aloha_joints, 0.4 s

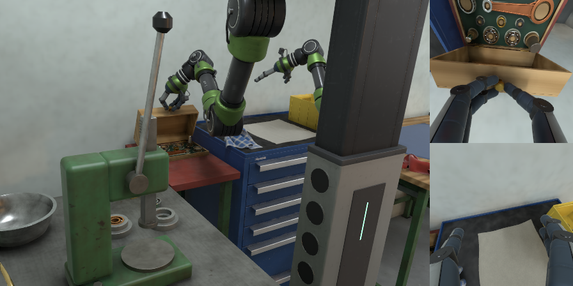R joints 19 13 123 49 -93 81, 627 -299 1192, 76 -9 -64, -12 -99 0, 126, tips 0 -75 146, 12 74 147, -12 74 147. L joints -14 23 97 -47 -98 -80, 679 174 1090, 51 1 -86, -2 100 0, 7, tips 0 12 145, 12 -13 147, -12 -11 146. Torso joints 735. Base. Camera -764 840 1489, 80 -50 -33, -51 -86 6
[-0.243, 0.398, 1.691, -0.818, -1.707, -1.390, 0.06, 0.000, 0.012, 0.145, 0.012, -0.013, 0.147, -0.012, -0.011, 0.146, 0.336, 0.223, 2.141, 0.855, -1.616, 1.407, 1.00, 0.000, -0.075, 0.146, 0.012, 0.074, 0.147, -0.012, 0.074, 0.147, 0.735, 0.000, 0.000, 0.000]

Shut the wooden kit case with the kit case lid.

[-0.255, 0.337, 1.752, -0.832, -1.676, -1.352, 0.00, 0.000, 0.004, 0.142, 0.012, -0.007, 0.145, -0.012, -0.008, 0.145, 0.336, 0.223, 2.139, 0.855, -1.616, 1.407, 1.00, 0.000, -0.075, 0.146, 0.012, 0.074, 0.147, -0.012, 0.074, 0.147, 0.735, 0.000, 0.000, 0.000]
